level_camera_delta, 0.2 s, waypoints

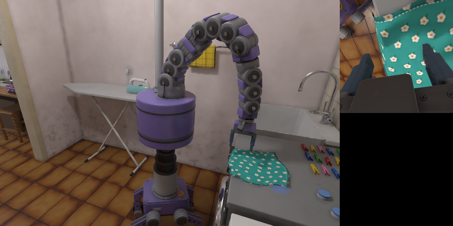R 354 495 817, -1 100 0, 92 1 -38, 84. Base. Camera 1401, 0 37 93, 100 -1 0

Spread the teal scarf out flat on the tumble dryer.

R529494498500516500470 B500500500
